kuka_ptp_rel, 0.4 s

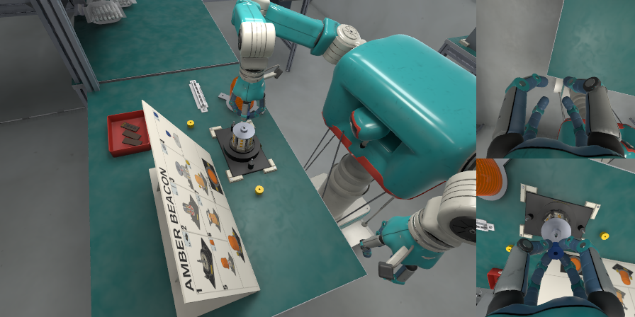R joints 101 55 -65 101 -75 101 -163, 464 -168 914, 0 -1 -100, 60 80 -1, 18, tips 0 -16 122, 16 0 122, 0 16 122, -16 0 122. L joints 94 80 -56 117 -68 103 27, 400 289 931, -1 1 -100, 81 -58 -1, 36, tips 0 25 123, 25 0 123, 0 -25 123, -25 0 123. Torso joints 255. Camera 733 271 1398, -30 -51 -81, -90 42 7

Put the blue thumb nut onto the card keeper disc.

R: PTP_REL {A1 -1.28, A2 -0.09, A3 -0.42, A4 0.95, A5 -1.10, A6 -1.12, A7 0.34}
R: GRIP(3.8)
R: SET_index({index_x 0.0, index_y -1.0, index_z 0.0})
R: SET_middle({middle_x 0.0, middle_y 1.5, middle_z 0.6})
R: SET_ring({ring_x 0.0, ring_y -1.0, ring_z 0.0})
L: GRIP(35.9)
